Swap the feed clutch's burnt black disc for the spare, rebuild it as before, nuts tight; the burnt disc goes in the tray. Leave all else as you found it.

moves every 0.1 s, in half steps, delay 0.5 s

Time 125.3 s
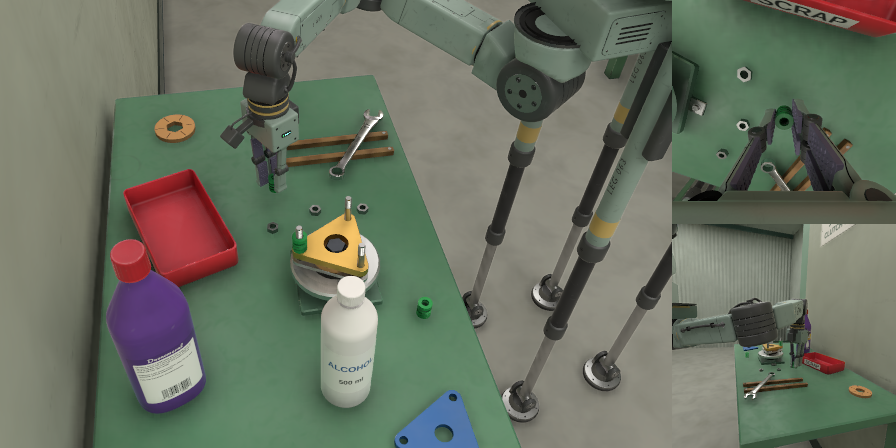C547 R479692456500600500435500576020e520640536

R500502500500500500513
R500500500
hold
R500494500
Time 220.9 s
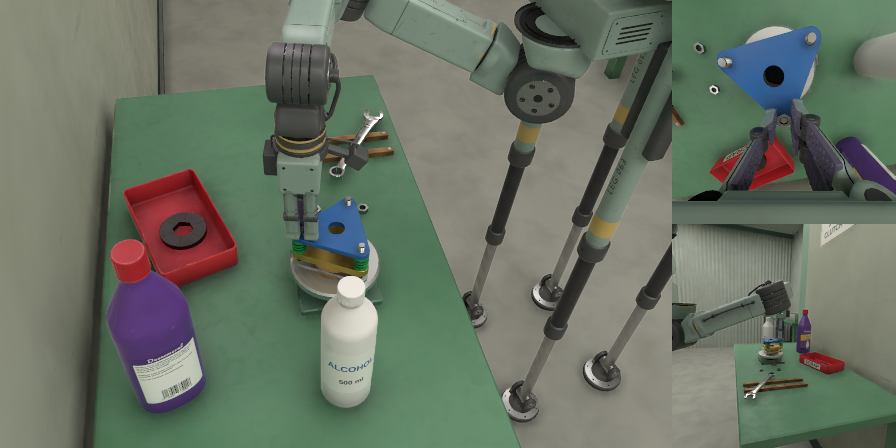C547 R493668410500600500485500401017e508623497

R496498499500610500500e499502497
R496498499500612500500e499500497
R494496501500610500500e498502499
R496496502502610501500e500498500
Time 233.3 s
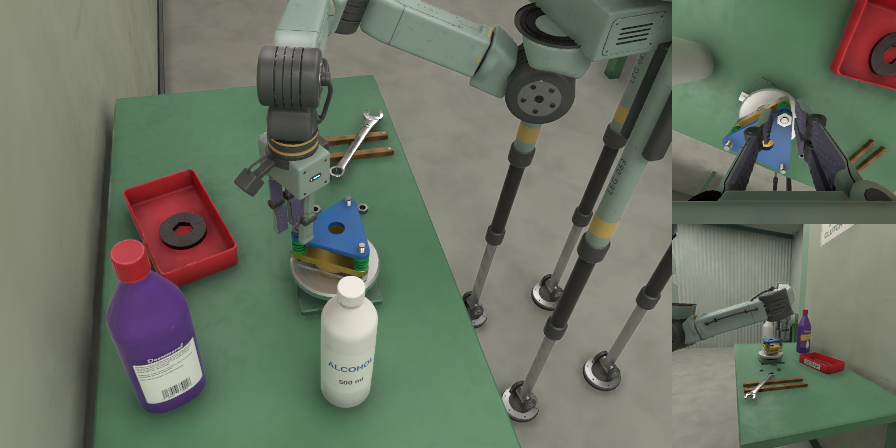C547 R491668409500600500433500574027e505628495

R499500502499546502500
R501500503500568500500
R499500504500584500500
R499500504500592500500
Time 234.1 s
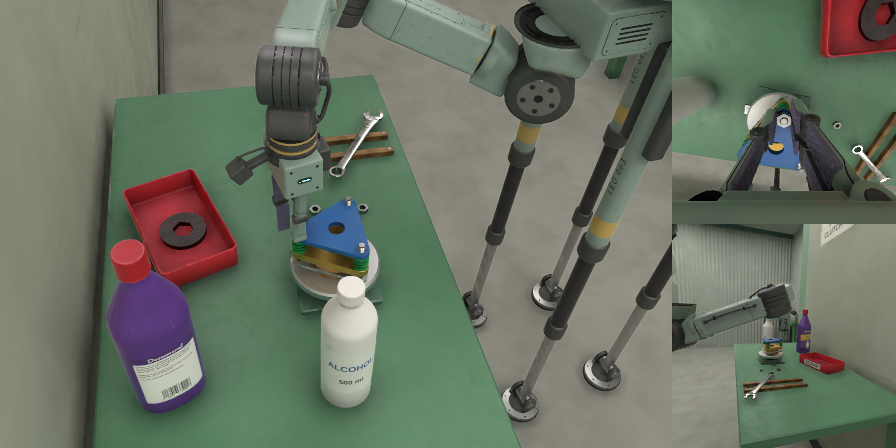C547 R490668409500600500468500595017e506625496

R503500502500562500500
R502500501500536500500
hold
hold
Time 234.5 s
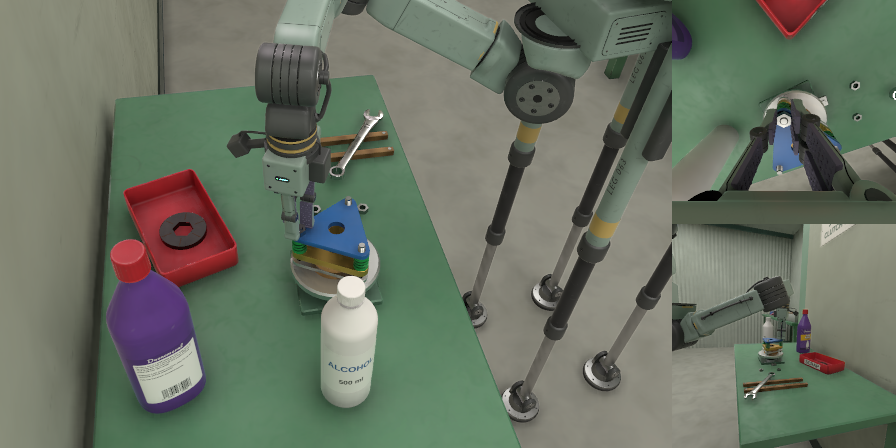C547 R490668410500600500535500594017e509620498

hold
R500498500500500500510
hold
R500496500
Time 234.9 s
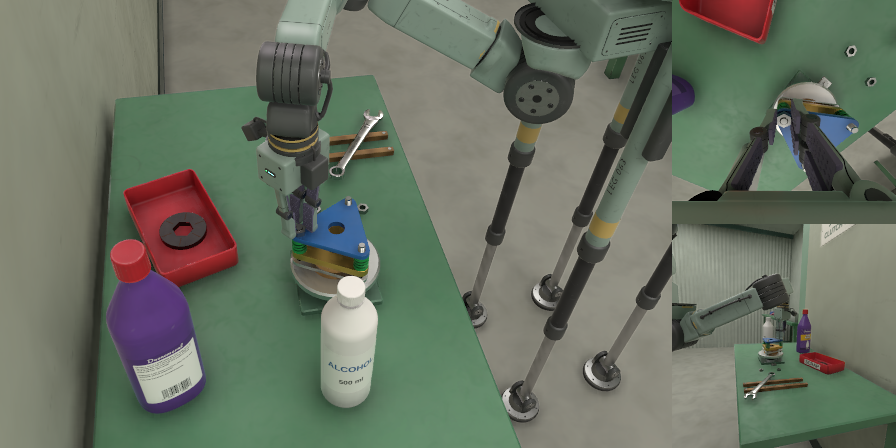C547 R491668411500600500567500574017e510619498

R500494500
R500486500
R501474503500496500500
R504460519500480500500
R506458541500460500500e506502531
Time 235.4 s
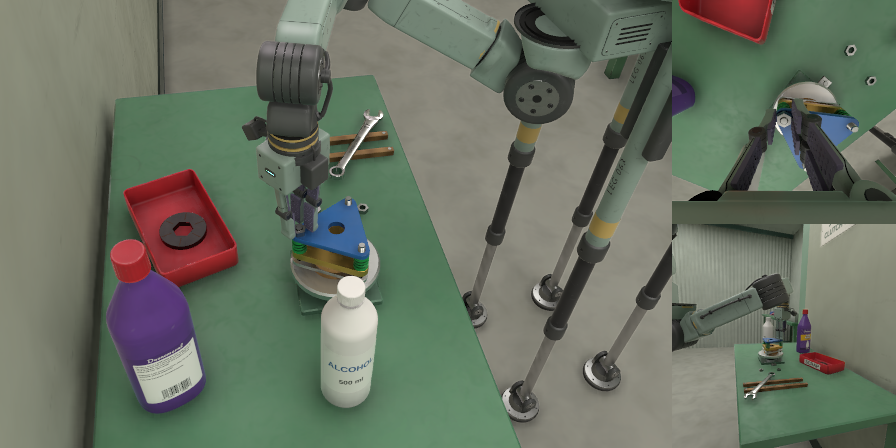C547 R491668411500600500567500574022e510618498

R510484570500436500500e504526561
R511520590500418500500e504548583
R512548596501406498500e505566591
R511562590501404498500e516556586
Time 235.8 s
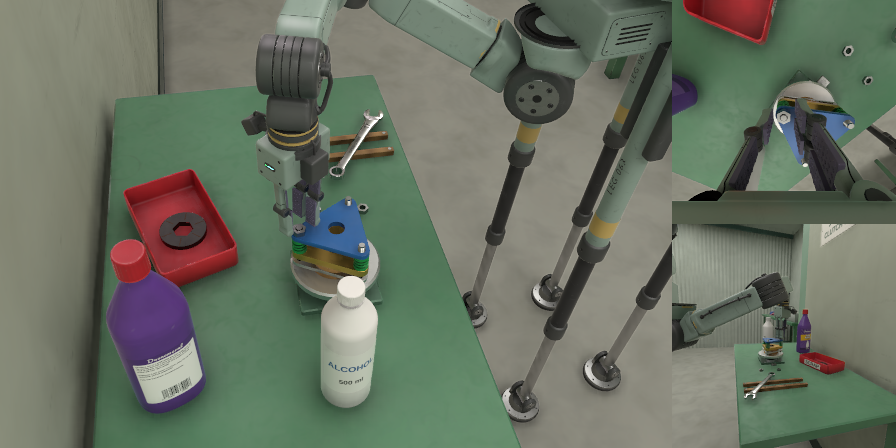C547 R491665411500600500566500575027e510617498

R512576578501404498500e524548582
R510582570502406501500e530534574
R508588559500406500500e526538561
R507586546501410498500
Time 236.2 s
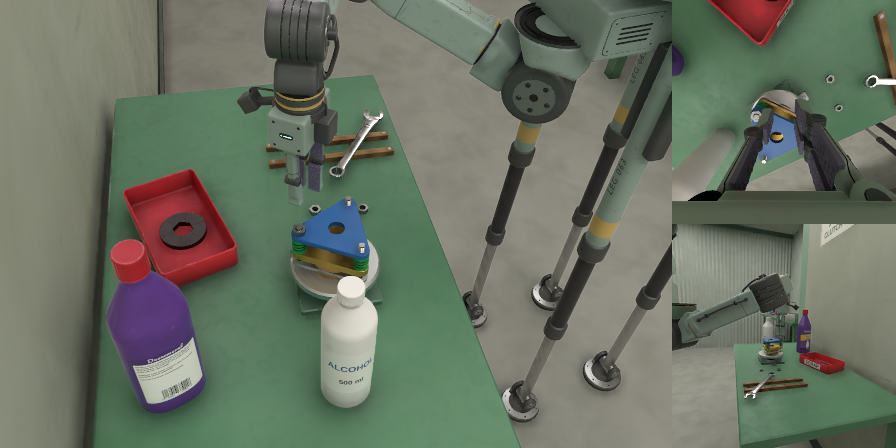C547 R493662424499600499530501595027e512622510

R505572528501424498500
R502552511500446500500
R501528503500470500500
R499510502
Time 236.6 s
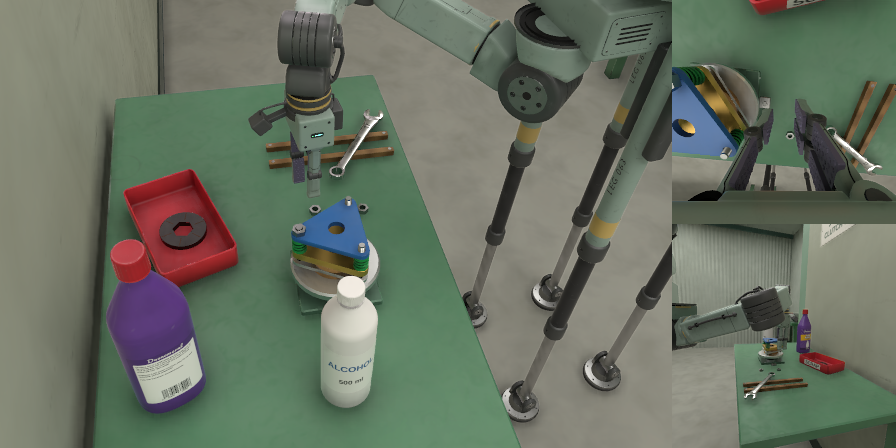C547 R495677441500600500462500593027e516632527

R500500500500498500500
hold
hold
hold
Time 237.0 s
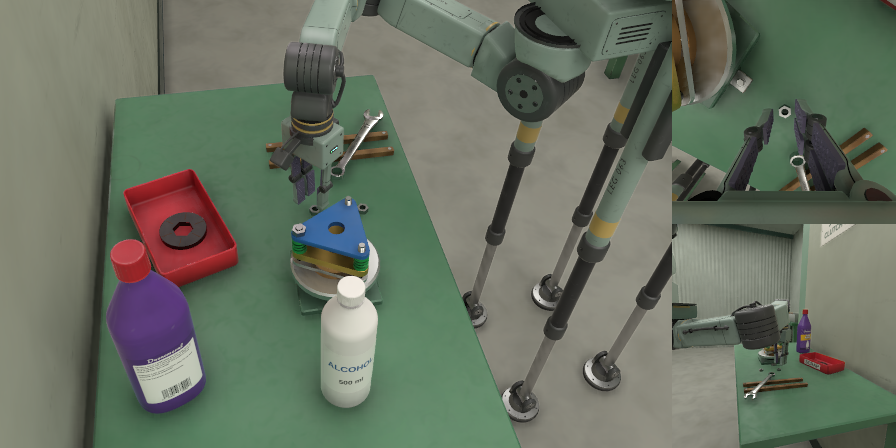C547 R496692447500600500420500560027e518642534

hold
R500516500
R500530500500498500500
R500528500500496500500
R500514500500496500500
R502506501
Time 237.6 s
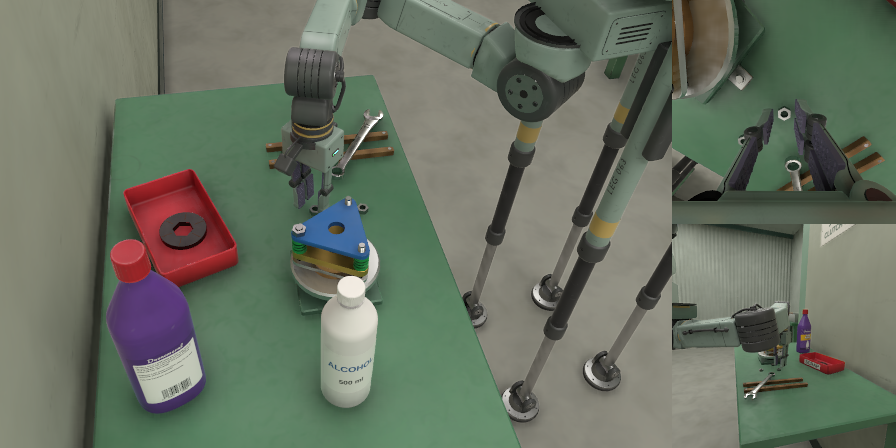C547 R496693448500600500417500556027e518643535

hold
R500500500
hold
hold
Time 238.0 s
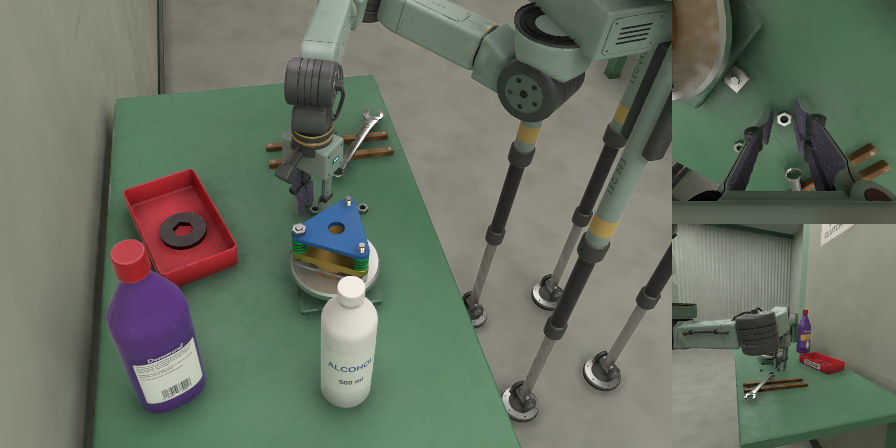C547 R496697447500600500416500555027e518645535

hold
R500500500500500500485
hold
hold
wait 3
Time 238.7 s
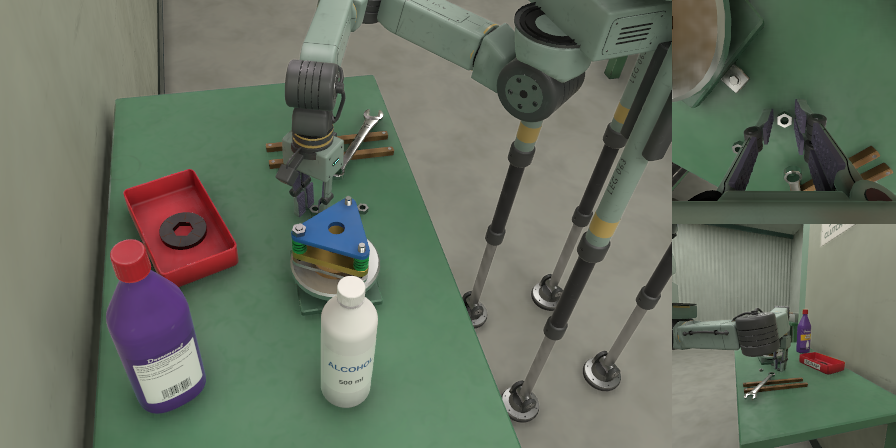C547 R496698447500600500416500554027e518646535

R500498500
R500494500
R500484500500488500500
R500470500500470500500
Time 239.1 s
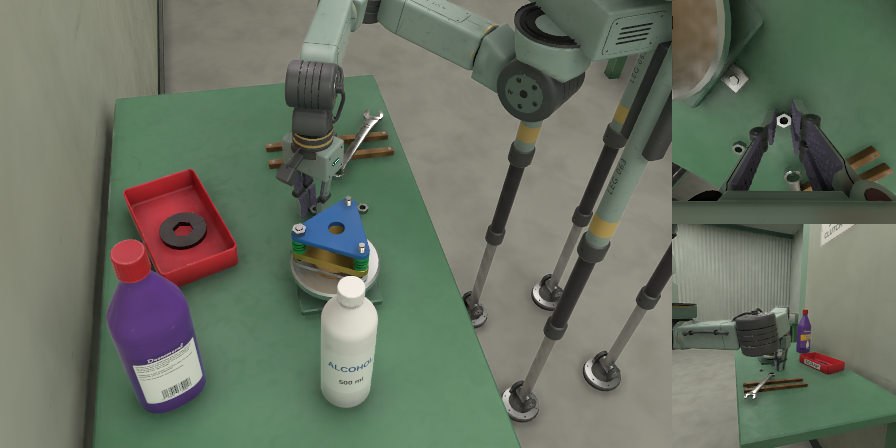C547 R496698447500600500416500554018e518646535

R501458498500446500500
R502454497500422500500e498478492
R503454495500408500500e501466491
R503456495500404500500e503462492
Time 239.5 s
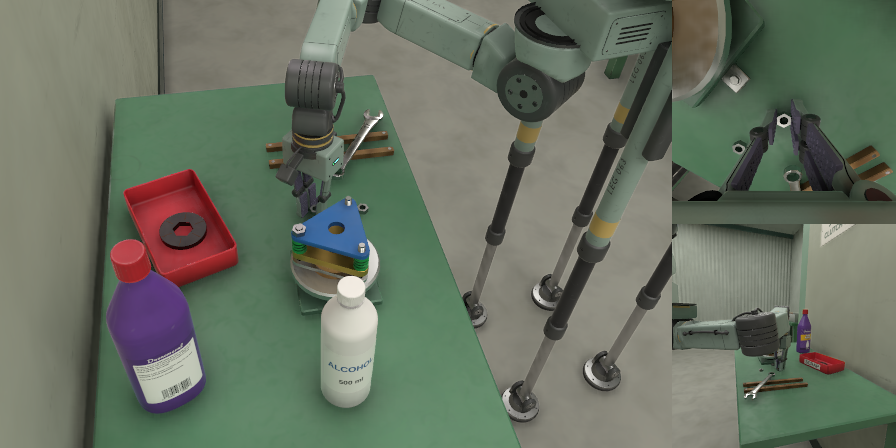C547 R496698447500600500416500554017e518645535

R505456493500402500500e506456492
R506458492500402500500e500474490
R507458490500404500500e502468489
R506460487500404500500e497476486
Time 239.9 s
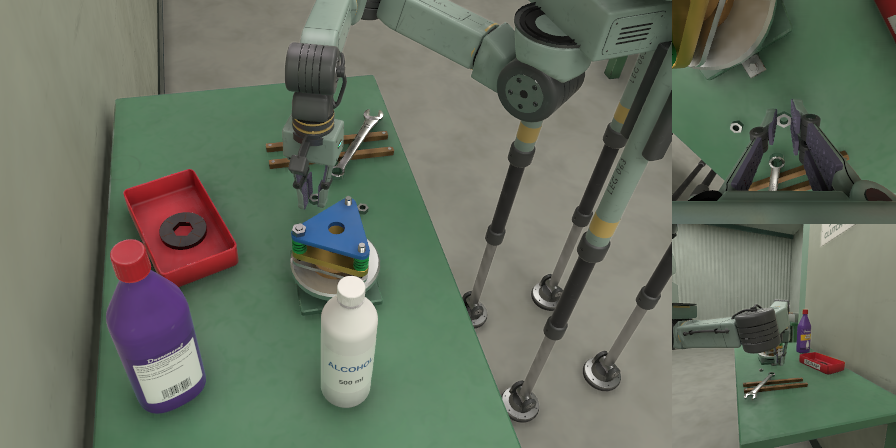C547 R496690447500600500402500521017e518643534

R510460485500404500500e495480482
R511460484500404500500e497478483
R514460480500402500500e491484477
R513464477500402500500e493480478
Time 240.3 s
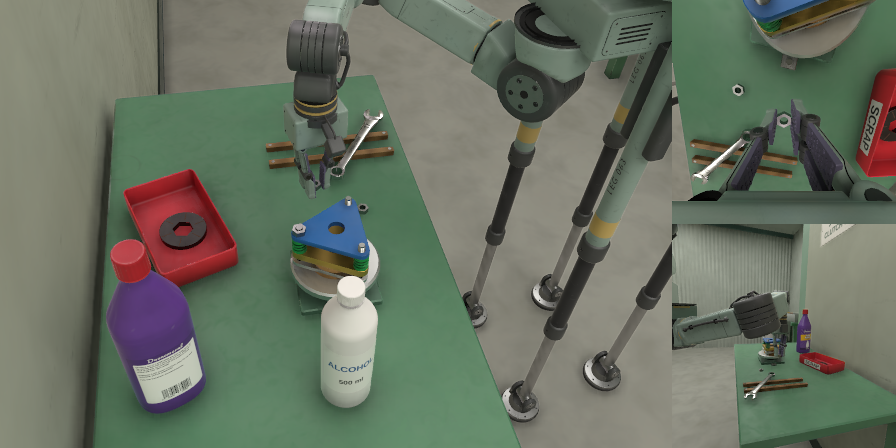C547 R497681446500600500412500452017e518635532

R514468476500402500500e491484474
R515468474500402500500e486492471
R520472470500402500500e490484472
R521478469500404500500e487490469
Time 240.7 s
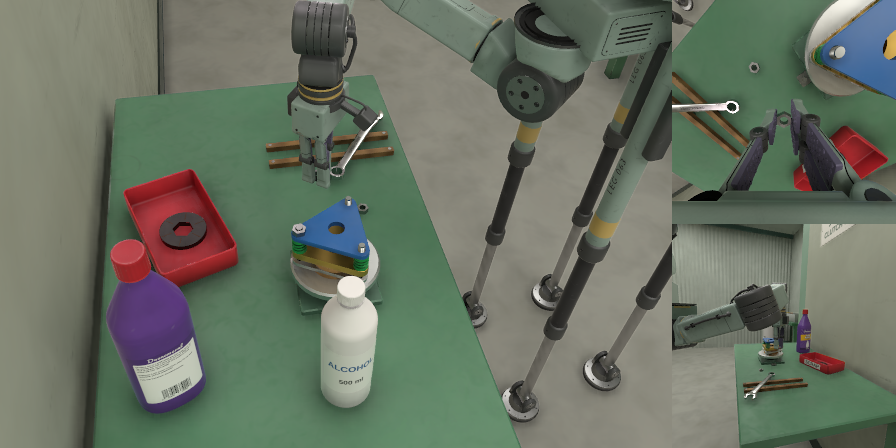C547 R499672443500600500463500407017e518630529

R523482467500404500500e477510463
R521490466500404500500e471526458
R521502466500414500500e479514464
R519514469500432500500e491496477
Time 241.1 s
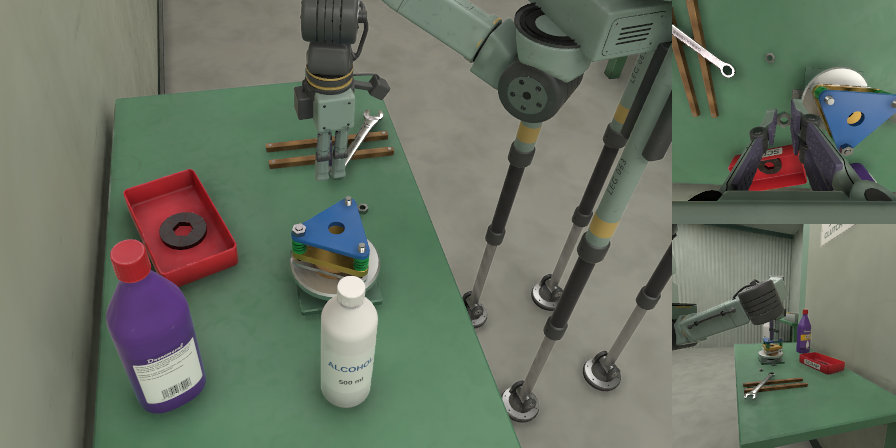C547 R502665438500600500533500406017e516627524

R514518480500458500500e497492486
R507514490500482500500
R501510498
hold
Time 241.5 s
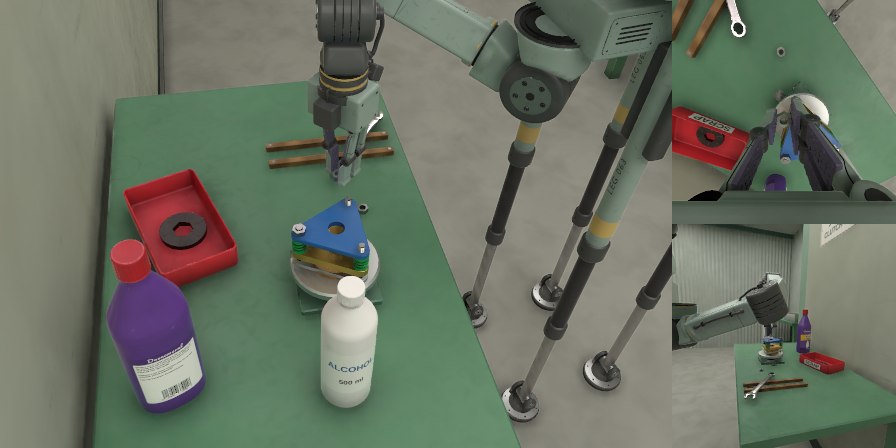C547 R507661431500600500586500449017e512628517

hold
hold
R500502500
R500506500
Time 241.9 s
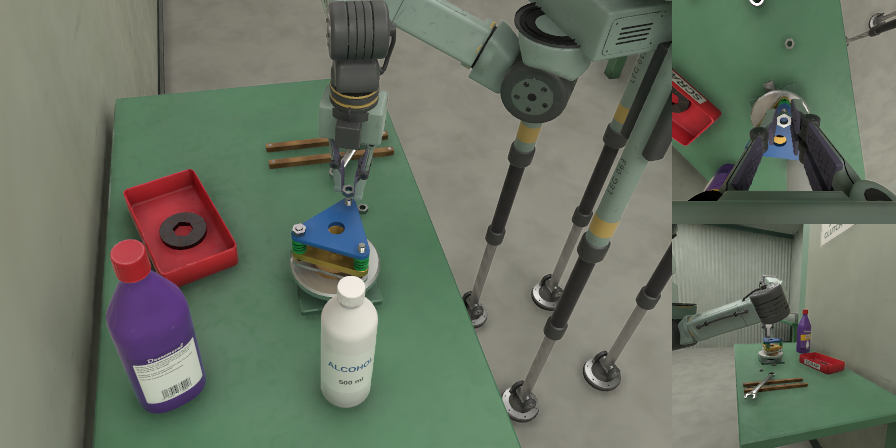C547 R510664426500600500598500481017e510628513

R500512500
R500512500
R500512500
R500510500
hold
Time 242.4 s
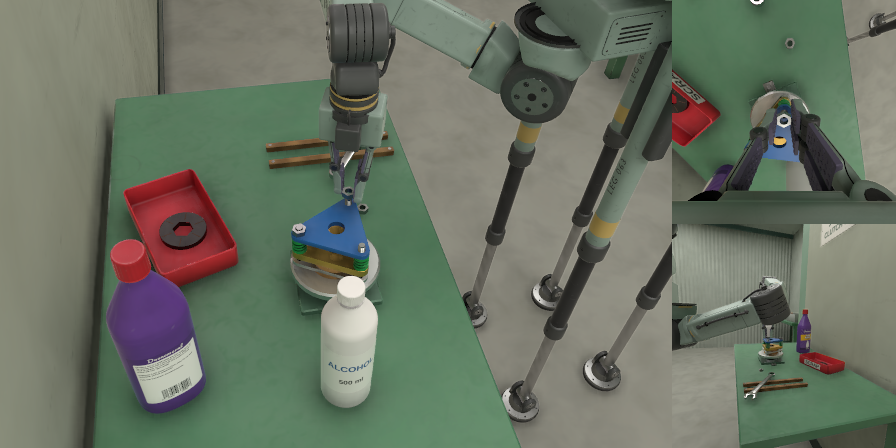C547 R510664426500600500598500481017e510628513

hold
R503502499500526500500
R503502499500558500500
R504502498500584500500
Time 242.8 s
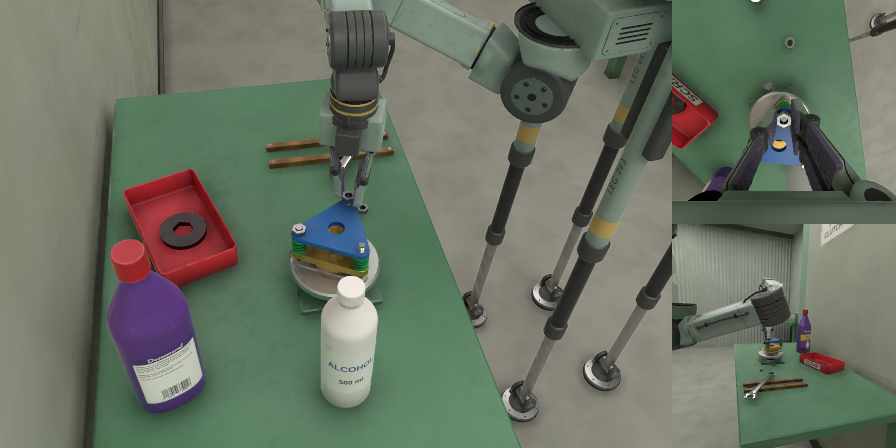C547 R510667426500600500598500481017e510630513

R504502498500602500500e523452509
R505502496500612500500
R503502495500612500500e512476501
R502502494500612500500e498500496
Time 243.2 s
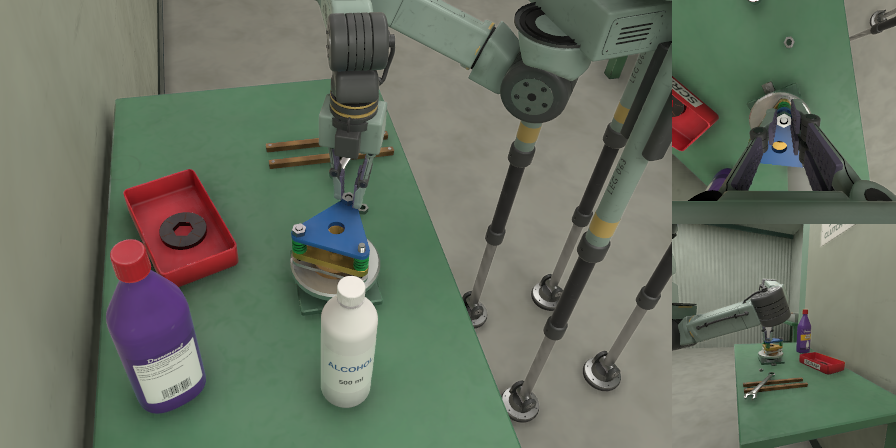C547 R510667426500600500597500475017e510629514

R502502494500612500500e498498496
R499502494500614500500e496502495
R499502494500614500500e499500497
R499502494500612500500e498502496
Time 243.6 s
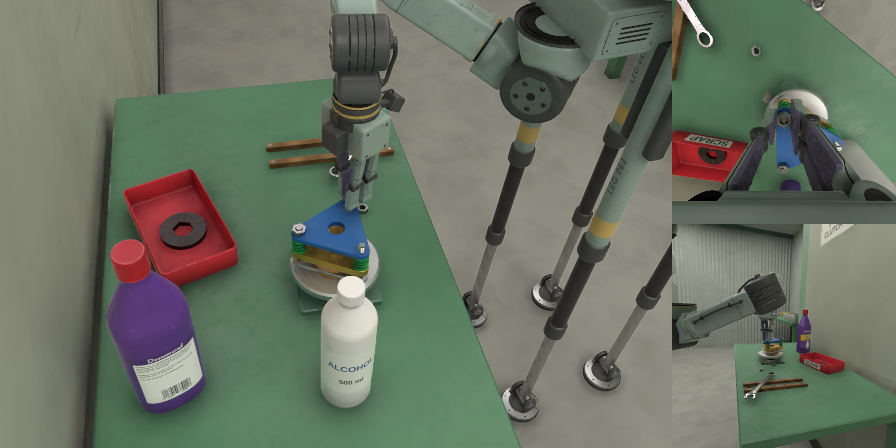C547 R511667426500600500558500418017e514620515

R498502496500612500500e497504498
R496502495500612500500e498500499
R495502497500614500500e497504498
R496502499500616500500e500500500
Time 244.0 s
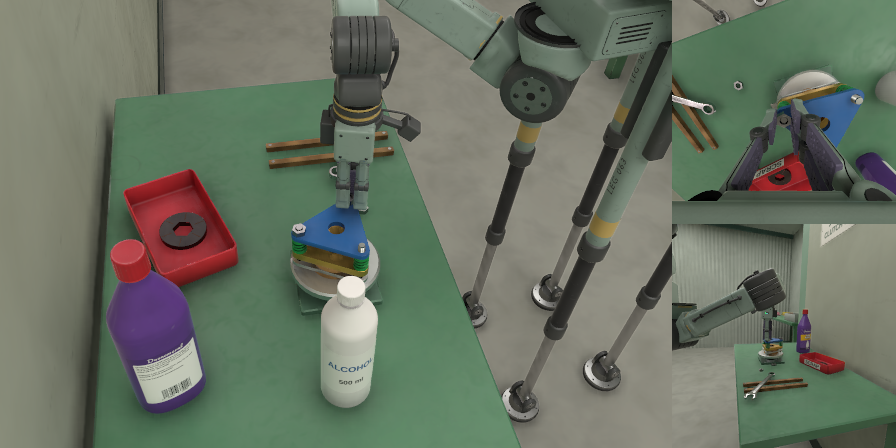C547 R511667425500600500480500402017e514619514

R496502499500612500500e499504502
R496502499500612500500e497506501
R494502501500614500500e499502502
R496502502500612500500e498506503
